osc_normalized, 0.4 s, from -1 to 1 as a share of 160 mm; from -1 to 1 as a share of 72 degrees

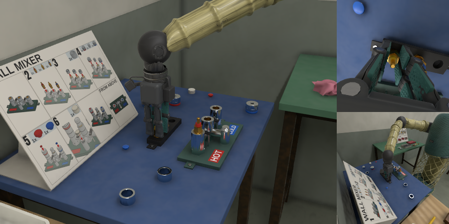R 880 171 894, 0 0 -100, 16 -99 0, 19. Camera 335 876 1390, 52 -73 -45, -82 -58 -1

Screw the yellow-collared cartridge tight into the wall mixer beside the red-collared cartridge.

[-0.065, -0.043, 0.467, -0.004, 0.003, 0.145, 0.99]
